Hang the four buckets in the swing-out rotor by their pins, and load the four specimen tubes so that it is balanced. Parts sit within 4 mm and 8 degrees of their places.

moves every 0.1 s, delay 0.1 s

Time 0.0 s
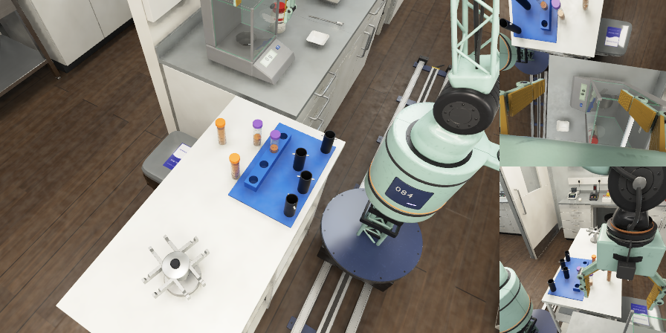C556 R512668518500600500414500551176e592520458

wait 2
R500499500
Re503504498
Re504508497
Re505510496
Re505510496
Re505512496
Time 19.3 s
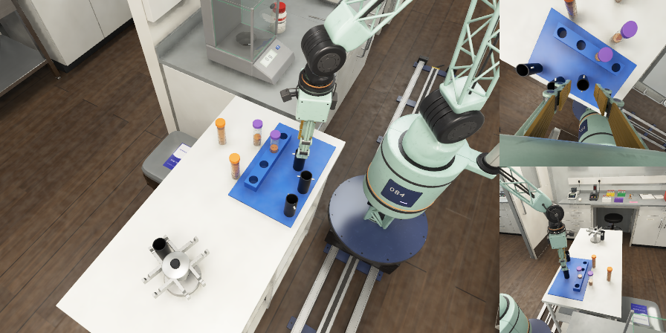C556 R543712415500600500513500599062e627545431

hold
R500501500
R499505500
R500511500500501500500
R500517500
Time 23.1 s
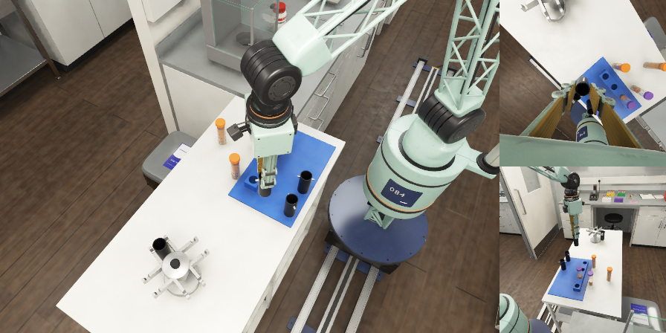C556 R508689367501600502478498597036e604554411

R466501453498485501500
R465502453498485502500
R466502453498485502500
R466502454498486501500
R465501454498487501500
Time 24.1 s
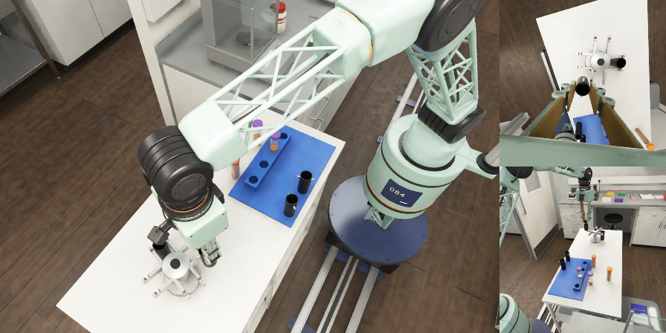C556 R475688320501600502438500578036e573579383

R479503472498495501500
R486502482
R491501489499498501500
R496500495
R499500498
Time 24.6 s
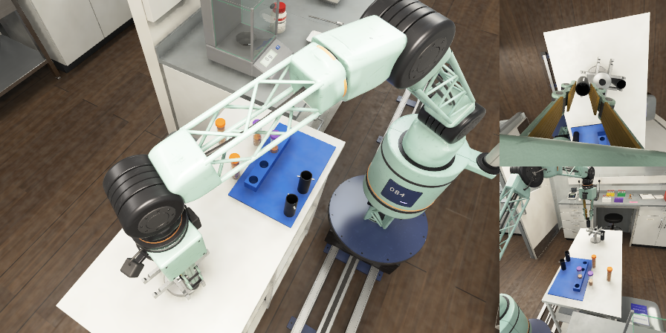C556 R467689309501600501433500574036e564590373

hold
hold
R500504500
R500509500
R499513500
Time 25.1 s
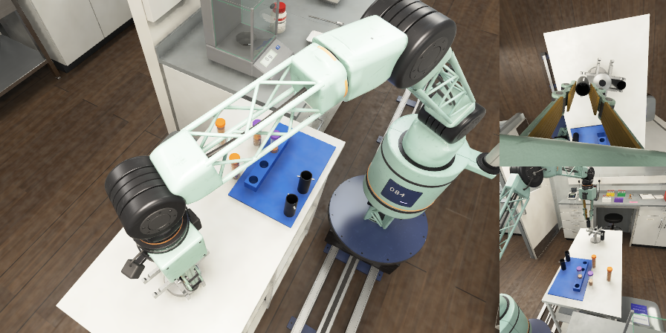C556 R467691309500600500433500574036e564590373

R500513500
R500514500
R500517500
R500524500
R500530500
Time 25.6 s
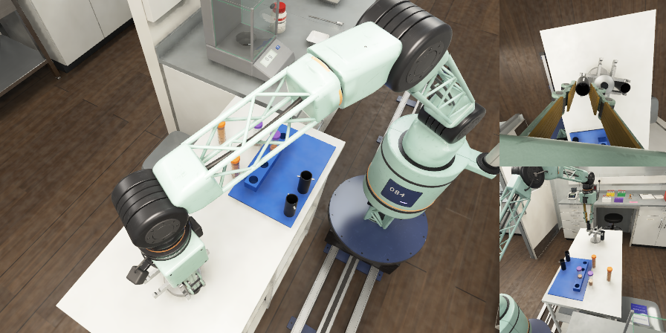C556 R467699309501600501433500574036e563592373

R500530500
R500527500
R500519500499500501500
R501514500
R500508500
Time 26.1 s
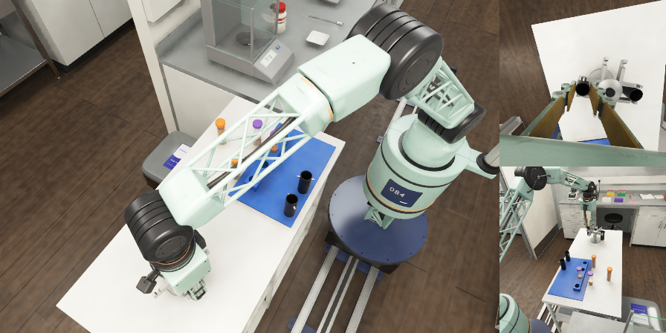C556 R466713309500600500433500574036e561594371

R500506500
R500503500
hold
hold
R500500500500500500515
R500500500500500500505
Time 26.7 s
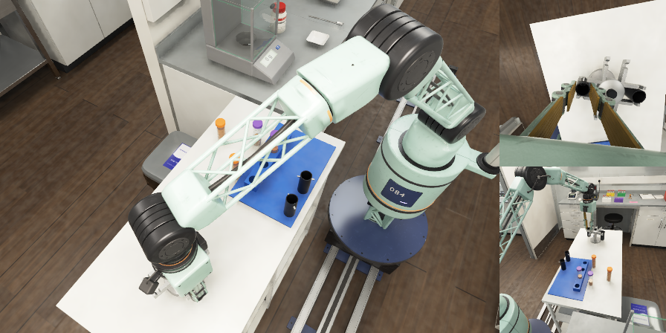C556 R467715309500600500433500574036e560595371

hold
hold
hold
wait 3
R500495500
R501489501500500500521
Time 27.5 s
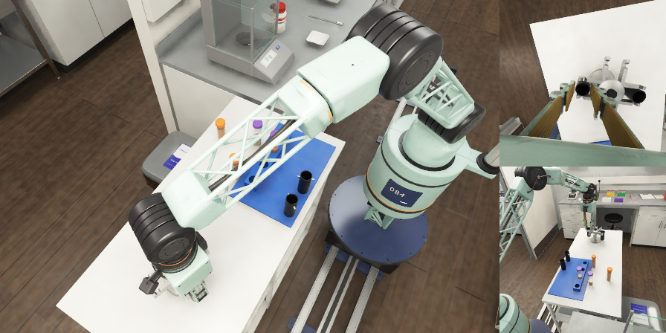C556 R467715309500600500433500574041e560595371

R504484504500501500500
R508484509
R517488519500502500500
R527494529500504500500
R534497536500507500500
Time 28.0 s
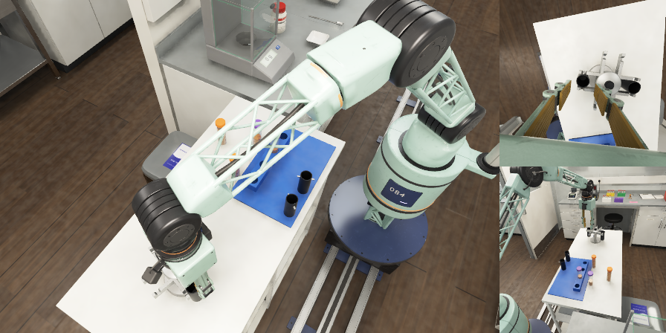C556 R472708315499600500435500576062e568585378

R537498539501509499500
R539498541501510498500
R539499541501512498500
R539499542501514499500
R539499541501516498500
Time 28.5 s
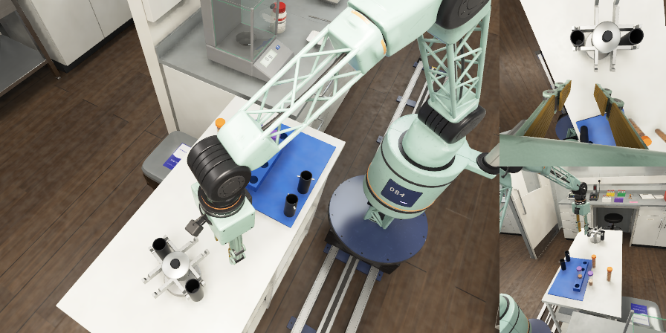C556 R492708336499600499450500587062e585567393

R539499541502517498500
R539499541502518498500
R539499541502518498500
R538499542501518498500
R539500540501518498500
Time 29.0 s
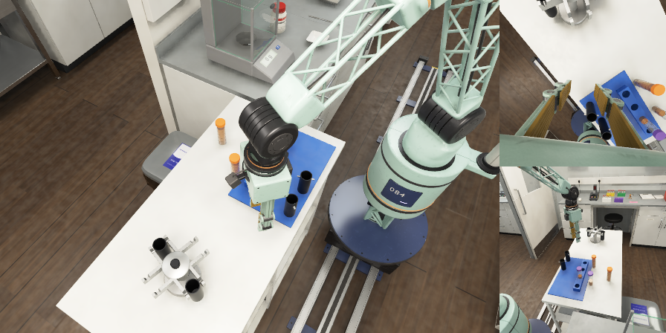C556 R511708356498600499477501597062e599558404

R539499541502518498500
R538499541502516498500
R538500541502514497500
R537500539501512497500
R534501536502510498500
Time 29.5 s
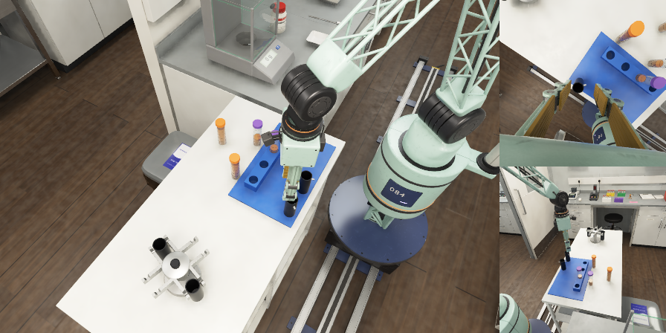C556 R531708378498600499508502600062e617549418

R528504530502508498500
R521507522502506498500
R511509514502504498500
R505508506502503499500
R501505502
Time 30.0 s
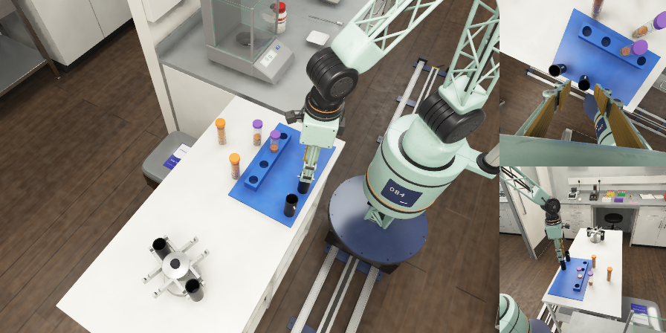C556 R545710393499600499522502598062e627546425

hold
hold
hold
R500506500
R500511500
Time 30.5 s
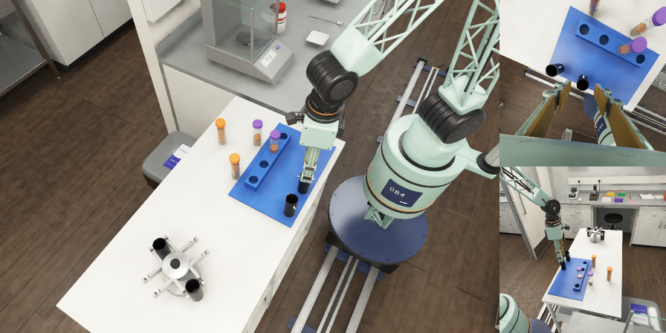C556 R545712393500600500523500597062e625546424

R499517499
R500519500
R500517500
R500510500
R500505500
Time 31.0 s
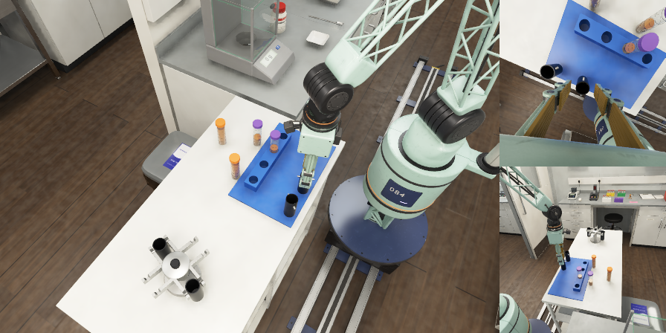C556 R545720393500600500523500597062e619548421

hold
hold
R500499500500500500465
hold
hold
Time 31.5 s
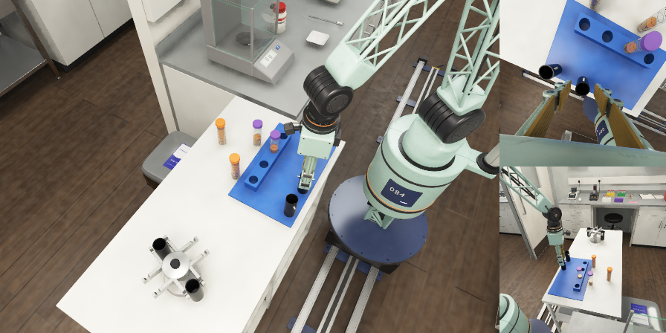C556 R545721393500600500523500597062e618548421

hold
hold
hold
hold
hold
R500496500
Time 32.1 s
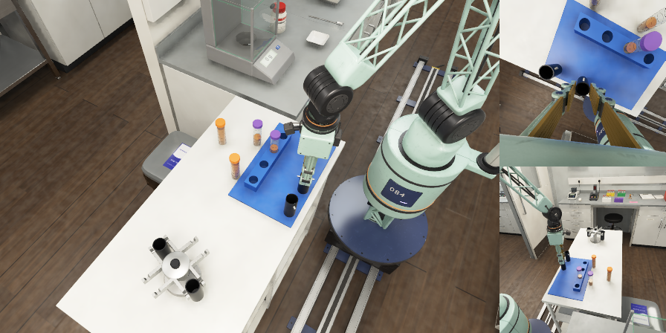C556 R545721393500600500523500597036e618548421

R500490500
R500481500
R499474499
R496466497
R491462493500501499500
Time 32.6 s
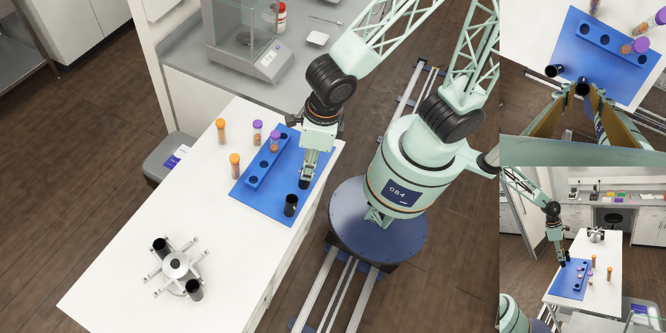C556 R545712393500600500523500597036e624546423

R481462486500503499500
R471466478500504499500
R464474473500505499500
R460480470500506500500
R458486469499508501500
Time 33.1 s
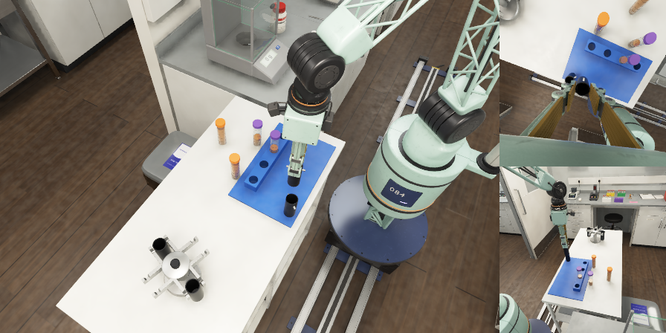C556 R532694383501600501530499595036e625546422

R457490468499509501500
R456494468499510501500
R456496468499512502500
R456497467499512502500
R457499467499512502500
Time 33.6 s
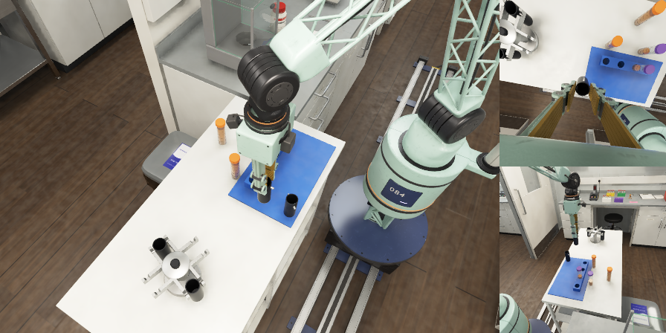C556 R509689366502600501548498588036e606553412

R456501467499512502500
R456501467499512502500
R456501467499511502500
R457502468499510502500
R459502470498509502500
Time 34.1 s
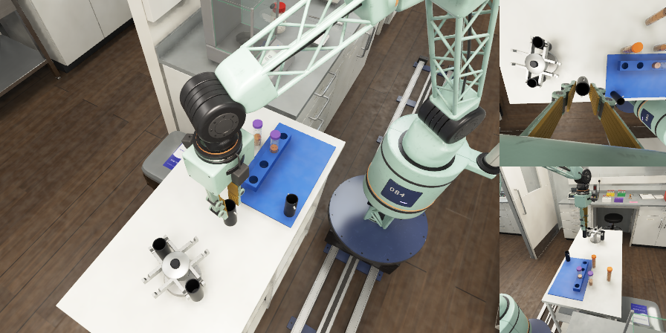C556 R486688348502600502565498576036e586565400

R462502472498507502500
R468502476499505502500
R475502481499504502500
R484501488499504502500
R490500493
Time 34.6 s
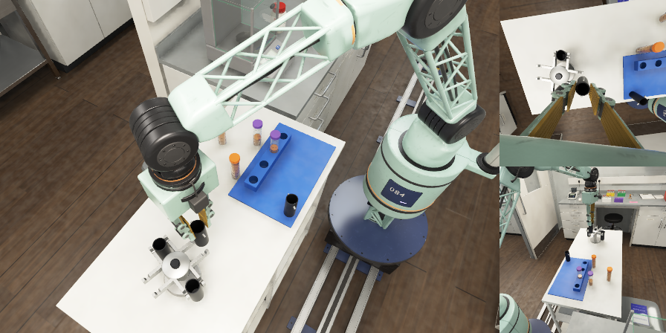C556 R470688336501600501573498568036e571577390

R495501497
R498501499
hold
hold
R500504500
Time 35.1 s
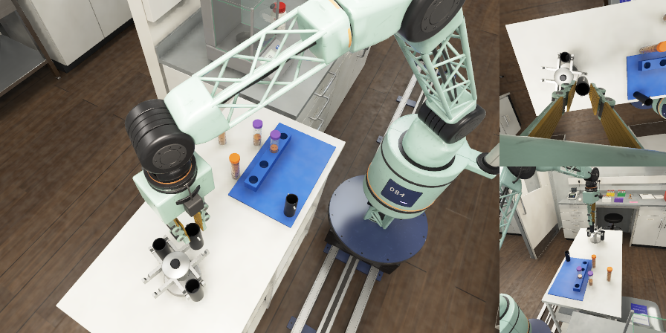C556 R468689334500600500574500567036e569579389

R500509500
R500513500
R501513500
R500514500
R500517500
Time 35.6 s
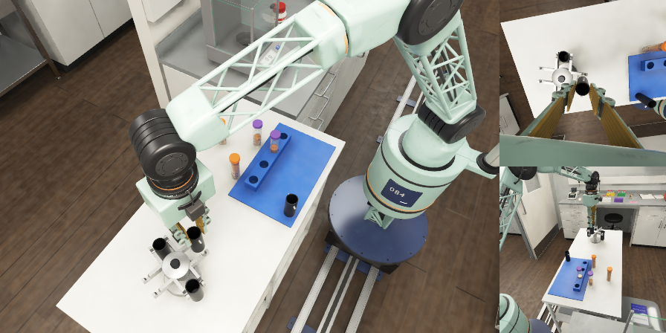C556 R468694334500600500574500567036e569580388

R500524500
R500529500
R500530500
R500527500
R500520500
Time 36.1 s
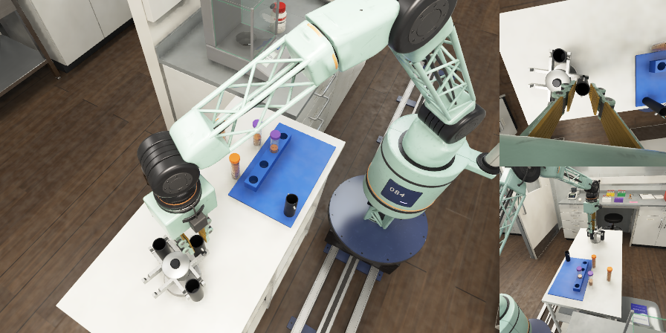C556 R468710334500600500574499567036e565583386

R500514501
R500509500
R501506500
R501503500
hold
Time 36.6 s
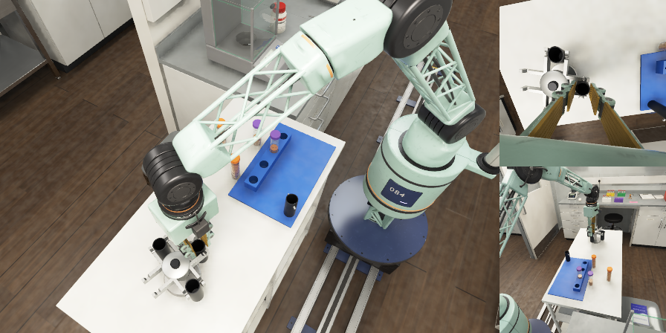C556 R468715335500600500574500567036e564584386

hold
R500500500500500500514
R500500500500500500505
hold
hold
hold
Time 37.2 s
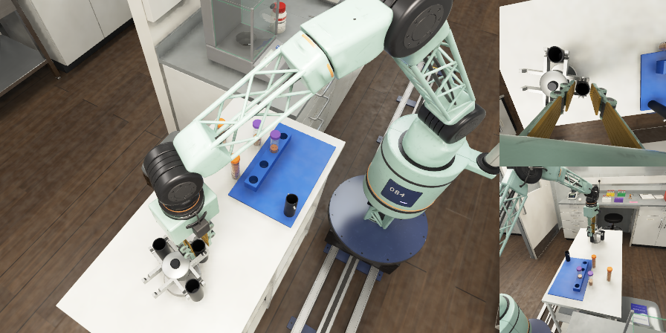C556 R468715335500600500574500567041e564584386

hold
R500495500
R500490500500500500521
R504485502
R510485506500501500500
R521487513500502500500
R531493518500503500500
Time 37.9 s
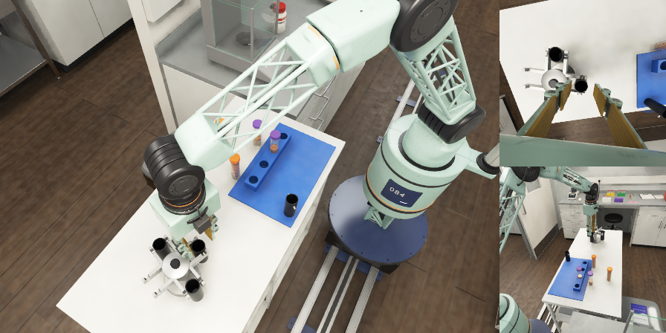C556 R471709336500600500575500567062e569579389

R540497523500505499500
R545498526500507499500
R547498528501508499500
R548499528501509499500
R548500528501510498500
